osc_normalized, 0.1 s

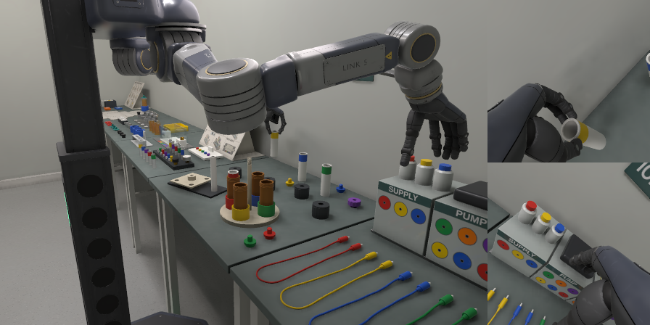R 451 -572 1064, 0 0 -100, 100 0 0, 96, tips 15 -12 123, 21 106 124, 4 106 125, -13 107 122, -28 104 102. L 666 234 953, 0 0 -100, -96 27 0, 26, tips 15 -27 124, 24 -67 125, 6 -68 125, -10 -42 56, -22 -42 51. Base. Camera -180 -942 1245, 48 83 -29, 86 -51 -1

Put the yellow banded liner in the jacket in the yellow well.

[-0.002, 0.000, 0.001, 0.000, 0.000, 0.000, -1.00, 0.000, 0.000, 0.000, 0.000, 0.000, 0.000, 0.000, 0.000, 0.000, 0.000, 0.000, 0.000, 0.000, 0.000, 0.000, -0.087, -0.083, 0.073, 0.001, -0.002, 0.014, 0.78, 0.002, -0.015, -0.003, 0.000, 0.007, 0.000, 0.000, 0.006, 0.000, -0.006, -0.007, -0.002, 0.000, 0.000, 0.000, 0.000, 0.000, 0.000]
